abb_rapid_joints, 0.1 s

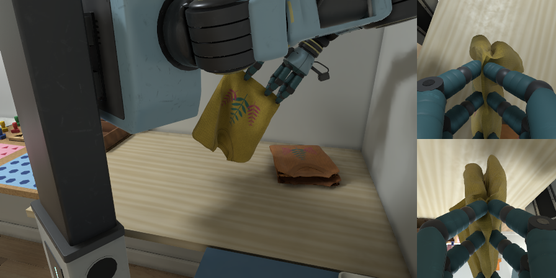R joints 104 31 -109 84 -41 81 -2, 435 -64 263, -44 38 -81, -70 -71 5, 0, tips 18 -6 131, 19 9 132, -19 8 133, -19 -8 131. L joints 114 -6 -111 66 -43 112 112, 375 -1 326, -44 38 -81, 70 72 -4, 0, tips 17 4 130, 19 -10 133, -19 -9 132, -19 7 131. Torso joints 755. Base. Camera -238 -551 465, 61 69 -38, 74 -67 -2
T_ROB_R: MoveAbsJ [103.6,31.5,-109.2,84.0,-41.0,81.4,-1.6], vmax, fine, tool0;
T_ROB_R: g_MoveTo 0.0;
T_ROB_R: Set_thumb [18.1,-6.0,131.4];
T_ROB_R: Set_index [18.6,8.7,132.2];
T_ROB_R: Set_middle [-18.6,8.3,132.6];
T_ROB_R: Set_ring [-18.6,-8.3,130.8];
T_ROB_L: MoveAbsJ [114.1,-6.3,-110.9,66.3,-43.1,112.5,111.9], vmax, fine, tool0;
T_ROB_L: g_MoveTo 0.0;
T_ROB_L: Set_thumb [17.5,3.7,129.8];
T_ROB_L: Set_index [18.6,-10.4,132.5];
T_ROB_L: Set_middle [-18.6,-8.8,131.6];
T_ROB_L: Set_ring [-18.6,7.2,130.7];
Set_torso [755.3];
Set_base [0.0,0.0,0.0];

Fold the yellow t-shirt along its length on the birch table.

T_ROB_R: MoveAbsJ [102.2,30.7,-108.8,83.6,-39.9,80.8,-1.8], vmax, fine, tool0;
T_ROB_R: Set_thumb [18.4,25.1,109.0];
T_ROB_R: Set_index [18.6,-35.6,94.6];
T_ROB_R: Set_middle [-18.6,-35.7,94.5];
T_ROB_R: Set_ring [-18.6,31.6,97.9];
T_ROB_L: MoveAbsJ [114.2,-5.6,-112.2,67.3,-41.8,113.0,111.4], vmax, fine, tool0;
T_ROB_L: Set_thumb [18.4,-24.4,109.7];
T_ROB_L: Set_index [18.6,34.7,95.0];
T_ROB_L: Set_middle [-18.6,33.5,96.4];
T_ROB_L: Set_ring [-18.6,-33.1,97.1];
Set_torso [756.3];
